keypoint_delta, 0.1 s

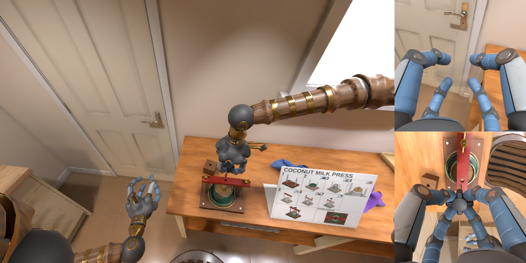R 136 578 363, 0 100 2, -77 1 -64, 26, tips 0 -25 177, 23 -1 179, 0 20 178, -22 -1 179. L -252 718 356, -10 22 97, 61 -76 23, 55, tips 0 37 179, 37 0 179, 0 -37 179, -37 0 179. Base. Camera 1749, 0 71 71, 100 0 0

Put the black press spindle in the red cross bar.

R502511495490500489513500507t500509496i477501488m500482490r524500486 L500500501503497500498504498t500501500i500500500m500500500r500500500 B500500500
